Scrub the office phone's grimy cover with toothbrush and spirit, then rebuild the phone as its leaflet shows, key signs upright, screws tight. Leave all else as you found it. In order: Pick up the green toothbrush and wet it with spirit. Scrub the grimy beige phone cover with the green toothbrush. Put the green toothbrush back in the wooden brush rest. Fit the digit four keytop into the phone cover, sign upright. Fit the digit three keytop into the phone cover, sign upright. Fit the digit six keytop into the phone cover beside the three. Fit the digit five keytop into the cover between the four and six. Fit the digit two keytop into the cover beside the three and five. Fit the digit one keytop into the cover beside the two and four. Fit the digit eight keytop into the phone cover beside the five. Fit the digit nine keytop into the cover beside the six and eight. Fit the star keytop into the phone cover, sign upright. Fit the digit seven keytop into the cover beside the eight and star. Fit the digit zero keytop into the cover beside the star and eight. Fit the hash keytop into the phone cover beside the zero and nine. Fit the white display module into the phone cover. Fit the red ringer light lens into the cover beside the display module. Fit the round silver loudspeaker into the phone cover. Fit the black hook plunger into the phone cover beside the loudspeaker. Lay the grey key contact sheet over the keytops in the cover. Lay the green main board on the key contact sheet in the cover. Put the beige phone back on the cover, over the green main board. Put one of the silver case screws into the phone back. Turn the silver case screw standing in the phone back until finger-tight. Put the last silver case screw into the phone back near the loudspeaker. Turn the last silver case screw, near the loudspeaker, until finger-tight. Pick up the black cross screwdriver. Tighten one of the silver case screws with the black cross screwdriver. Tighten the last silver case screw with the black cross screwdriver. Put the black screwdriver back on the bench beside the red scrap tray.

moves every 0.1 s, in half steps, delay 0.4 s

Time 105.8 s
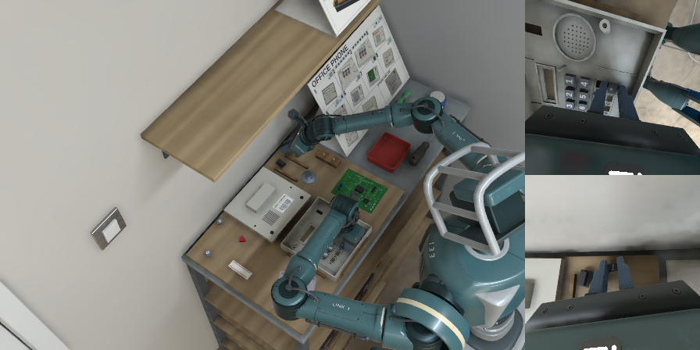C555 R485902554443577529544499590017e589841529 L525902460501600501580500440021e488842395

R516458464470530496500 L441472500507476506508
R520472451462540494500 L412486500511466506500
R524490446457550491500 L392496500512458509500e488492450
R524502442457554489500 L384500498514454509500e490494449
R525502440460554487500 L384500500517454508500
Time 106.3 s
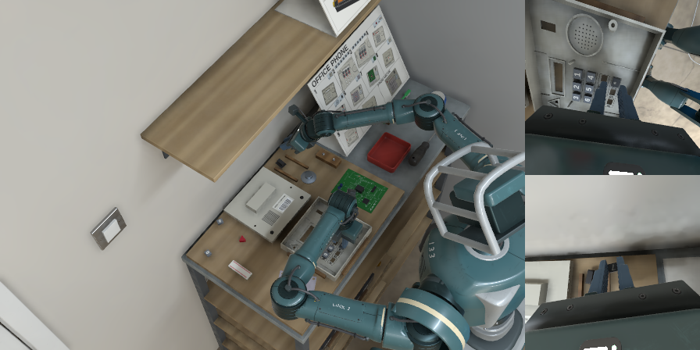C555 R486895552444578528550504587017e590837530 L522897460499600502583502444021e487839393

R526500442462556488500e488488491 L384500500519456508500
R526500442464558486500e484486488 L382500500519456506500
R524502442466560485500 L382500500520454504500
R524500442469560481500 L384500498522456505500e499506475
R526500442472560480500 L384500500524456503500e499504484
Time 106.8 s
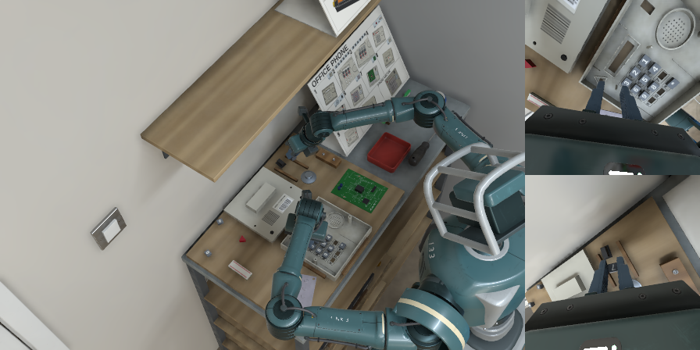C555 R492892537461590518583526549017e588834529 L493895460490599512597512481029e484837380

R526502442475562481500 L384502498524456501500
R524504442478562479500 L382502500524456501500
R525500440479562475500 L384500500524458501500
R527500440481564474500 L389500501525462499500
R526500442485564472500 L402500502525466499500
